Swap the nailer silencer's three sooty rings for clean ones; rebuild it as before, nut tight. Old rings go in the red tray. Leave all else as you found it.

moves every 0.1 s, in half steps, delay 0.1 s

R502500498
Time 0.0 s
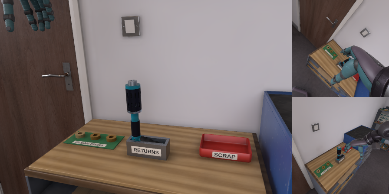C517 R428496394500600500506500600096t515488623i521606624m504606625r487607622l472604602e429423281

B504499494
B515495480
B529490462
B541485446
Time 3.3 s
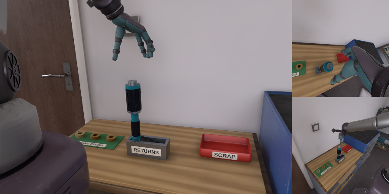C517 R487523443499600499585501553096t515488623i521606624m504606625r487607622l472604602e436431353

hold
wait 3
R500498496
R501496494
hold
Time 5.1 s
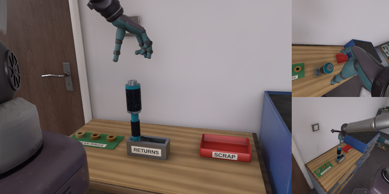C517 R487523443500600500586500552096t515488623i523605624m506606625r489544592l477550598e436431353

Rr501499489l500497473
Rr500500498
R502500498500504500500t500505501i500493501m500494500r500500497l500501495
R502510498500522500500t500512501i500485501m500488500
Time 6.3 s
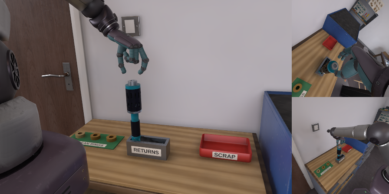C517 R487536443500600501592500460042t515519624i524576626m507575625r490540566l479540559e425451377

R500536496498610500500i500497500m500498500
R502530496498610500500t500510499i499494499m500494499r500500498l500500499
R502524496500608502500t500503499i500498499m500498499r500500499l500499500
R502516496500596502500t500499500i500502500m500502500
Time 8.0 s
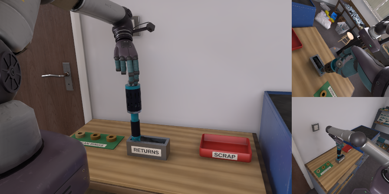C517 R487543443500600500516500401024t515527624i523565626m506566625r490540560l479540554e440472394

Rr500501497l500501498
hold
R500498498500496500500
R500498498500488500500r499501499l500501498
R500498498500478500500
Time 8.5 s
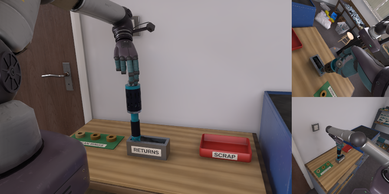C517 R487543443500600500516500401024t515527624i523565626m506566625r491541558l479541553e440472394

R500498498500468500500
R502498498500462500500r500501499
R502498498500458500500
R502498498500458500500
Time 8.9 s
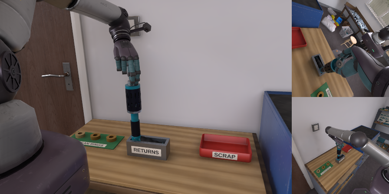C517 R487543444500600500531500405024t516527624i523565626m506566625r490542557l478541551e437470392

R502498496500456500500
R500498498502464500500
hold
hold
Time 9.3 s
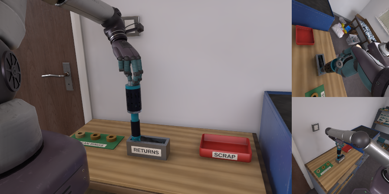C517 R487543444500600499553500415024t516527624i523565626m506566625r490542556l478541551e432466390

hold
R502498496
hold
R502498496500494500500
R502498498500470500500
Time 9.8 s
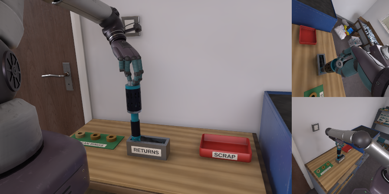C517 R487543444500600500556500417024t516527624i523565626m506566625r490542556l478541551e431465389

R500498498500438500500
R500498496500400500500t501525492r500501499
R501498494500370500500
R501498494500352500500
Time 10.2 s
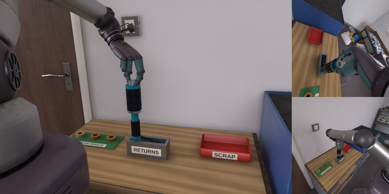C517 R487543444500600500576500435024t516527624i523565625m506566625r490542556l478541551e427460385

R500498496500344498500
R500498496502342500500
R500498496502346500500
R501498494502366500500
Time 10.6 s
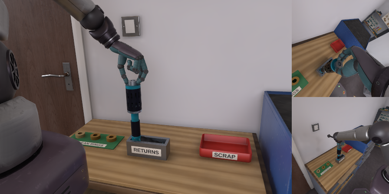C517 R487543444499600499597501525024t515527624i523565625m506566625r490543556l478541551e430441366

R501498494502388498500
R500498496502404498500
R502500496502414500500e629474456
R502498496502420500500
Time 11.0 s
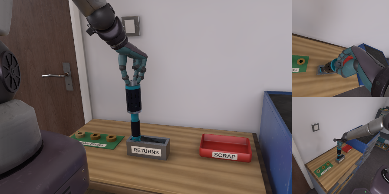C517 R486543443500600499567501575024t515527624i523565625m506566625r490543556l478541551e443434359

R502498496502426500500e639496457
R502498496502428500500e641508457
R504500496500430502500e638518461
R504500498500422502500e646534459
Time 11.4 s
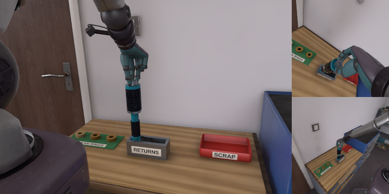C517 R486543443501600499524500597024t515527624i523565625m506566625r490543556l478541551e469433350

R502500498500410502500
R502498498502400504500
R504498496502384504500e663596477
R504498496502366504500
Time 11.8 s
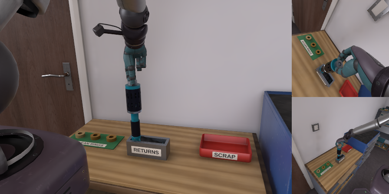C517 R486543443501600499474501597024t515527624i523565625m506566625r490543556l478541551e494443345

R504498496502352504500
R504498496500344504500
R506498497500344502500
R504498496498342502500
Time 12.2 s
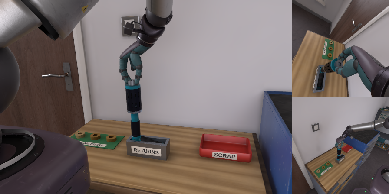C517 R487543443501600500412501547024t515527624i523565625m506566625r490543556l478541551e510463353

R504498496498342502500
R502498496498344502500
R502498496496360502500
R500498496496380500500t500521493i499490497m499490496
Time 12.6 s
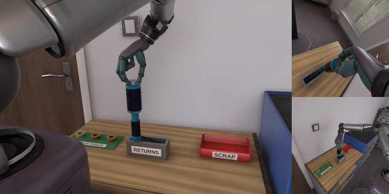C517 R487543444501600501404501471024t515527624i523565625m506566625r490543556l478541551e506475368

R500498496496418500500t500509498i500496499m500496499
Rt500499500i500501500m500501500
Rt500497500i500503500m500503500
Rt500496500i499505500m500505500
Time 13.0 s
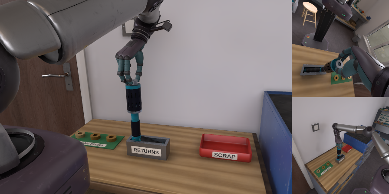C517 R487543444500600500433500426026t515525625i524566626m506567626r490543556l478541551e498480379

Rt500492500i500509500m500509500r500499504l500500502
Rt500494500i500507500m500506500r500499503l500499503
Rt500497500r500498506l501498506
Rr500499504l500499503
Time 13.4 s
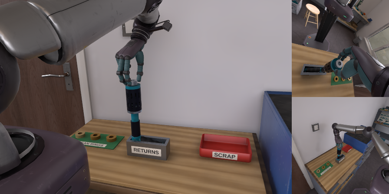C517 R487543443500600500434500425042t515518625i524575626m506575626r490542558l478541553e497481380

hold
Rr500500502l500500502
Rr500500502
Rr500500502
Rr500500502l501500502
hold
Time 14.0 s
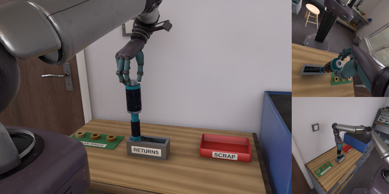C517 R487543443500600500434500425043t515518625i524575626m506575626r490541565l479540559e497481380

hold
R500498496500526500500r500499501
R498498496500558500500
R501498494502596500500
R499496494502622500500
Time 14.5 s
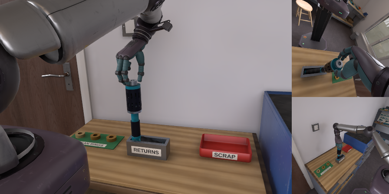C517 R487543443501600500418500443043t515518625i524575626m506575626r490540566l479540559e501478375

R499496494502638500500e565436385
R497494494500646502500
R496496496502648502500
R496496496502650502500
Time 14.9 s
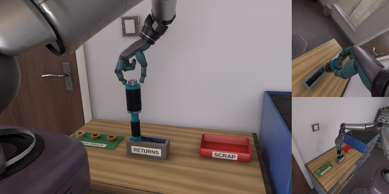C517 R487542443501600499402501519043t515518625i524576626m506575626r490540566l479540559e510466357

R496498498502650502500
R498498498502648500500
R498500498502644500500
R498500498502640498500
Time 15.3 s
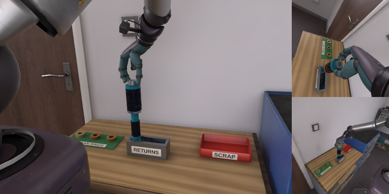C517 R486542443500600499439501580043t515518625i524576626m506575626r490540566l479540559e505453346

R498498498502622498500
R500494498504600498500
R502494498504582498500e361454531
R502494498502574498500
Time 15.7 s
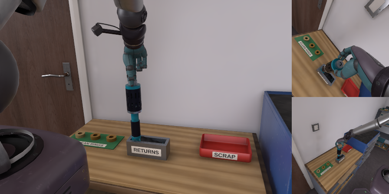C517 R486543443500600499507501600043t515518625i524576626m506575626r490540566l479540559e476434348

R502496498502570498500e364482538
R500494500502570498500
R500494500500568498500e372502538
R500494500500568498500e382510537
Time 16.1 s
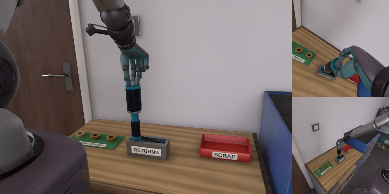C517 R486543443499600500541501591043t515518625i524576626m506575626r490540566l479540559e459432353

R500496500500574498500
R502498500500592498500e379534545
R502496500500608498500
R502496500500626498500e400560563
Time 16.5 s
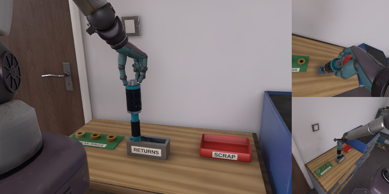C517 R486543443499600500576501564043t515518625i524576626m506575626r490540566l479540559e440435359

R502496498500636498500
R500496498500644498500
R500498498498648498500
R498500498498648500500
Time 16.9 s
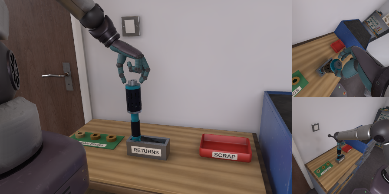C517 R487542443500600501599500483043t515518625i524576626m506575626r490540566l479540559e425449374

R498504496498648502500
R498504496498648502500
R501504494498646502500
R501504494498630504500
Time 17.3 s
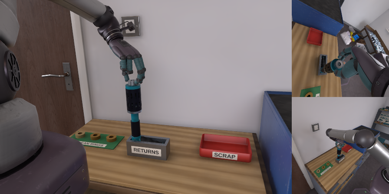C517 R487542443501600501562500422043t515518625i524576626m506575626r490540566l479540559e428461385

R501504494500610504500t500505500i500495500m500495500
R501502494500572504500
R500500496500540504500t500505500i500495500m500494500
Rt500505500i500495500m500494500
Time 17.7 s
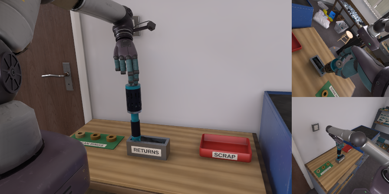C517 R487542443501600500507500400033t515522625i524571626m506570626r490540566l479540559e442473394

R500498496500504502500t500505500i500495500m500494500
Rt500505500i500494500m500494500
Rt500500499i500494500m500500499
Rt500507498i500498499m500497498r500500499
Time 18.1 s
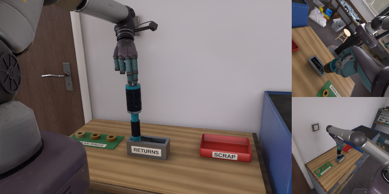C517 R487542443500600500505500400026t515525625i524566626m506566626r490540566l479540559e442473394

R502500498t501514496i499496498m500495497r500500497l500500498
Rt501514497
Rt501512498r500500497l501500497
Ri499495499m500494499r500500497
Rr500500497l501500498
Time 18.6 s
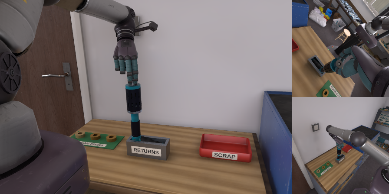C517 R487543443500600500506500400025t515526624i524566625m506566625r490540563l479540557e442473394

Rr500500497l500500498
hold
Rt501512497m500494498r500501497l500500498
hold
R500500496500488500500t501513497i499494499l500501498
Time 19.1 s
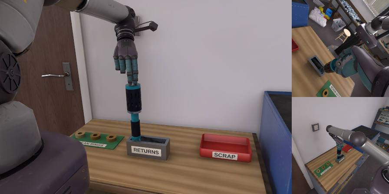C517 R487542443500600500506500400025t515526624i524566625m506566626r491540558l479540553e443473394

R500500498500462500500i499494498m500493497r499501499
R500500498500428500500r499501499
R500498498500394500500t501514496i499494498l500501499
R500498496500370500500t500515496i499493498r500501499
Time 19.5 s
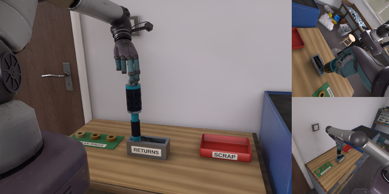C517 R487543443500600500529500404024t516526625i524566625m507565625r490541557l478541552e439471393

R500498496500356500500t500516496m499493498
R500498496500352500500r500502499
R500498498500352498500
R500498498500352498500
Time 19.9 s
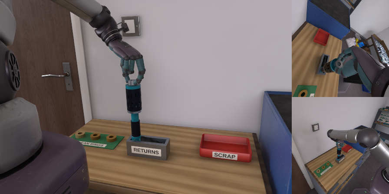C517 R487542443499600500588501453024t516526624i524566625m506565625r490543556l478542551e426458382

R500498496500350498500
R500500496500354500500
R498500496502360500500
R498500496502370500500
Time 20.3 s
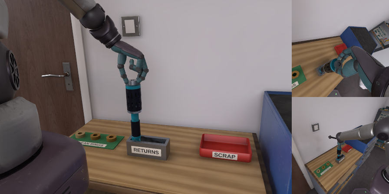C517 R487542443499600499590501543024t516527624i524566625m505565625r490543556l478542551e431439364

R498500496502388500500t499516495
R500500496502408500500
R502500496502422500500e622480457
R502500496502428500500
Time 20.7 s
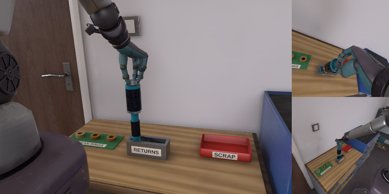C517 R486543443500600499553501585024t516527624i524566625m505565625r490543556l478542551e451433356

R502500496502430500500e634500458
R502500498502430502500e640512459
R502500498502430502500t499515496
R502500498502428502500e638534461
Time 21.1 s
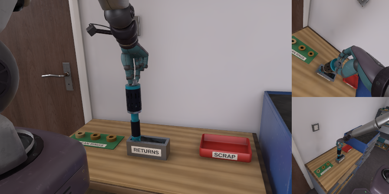C517 R487543443501600499520501598024t516527624i524566625m505565625r490543556l478542551e466433351

R500500496500416502500
R500500496500396502500
R502498498500376504500
R504498498502362504500
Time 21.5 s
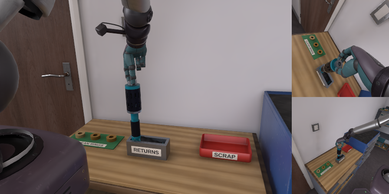C517 R486543443502600499471502596024t515527624i524566625m505565625r490543556l478542551e489440345

R506498499502356504500
R504498496502354504500
R504498496500352504500
R502498496498352502500
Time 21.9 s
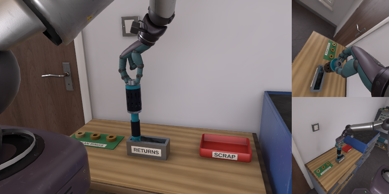C517 R487542443501600501411501545024t515527624i524566625m505565625r490543556l478542551e510460348

R502498496498352502500
R500498496498352500500
R500498496498362502500
R500498496496380500500t498515496m501492497
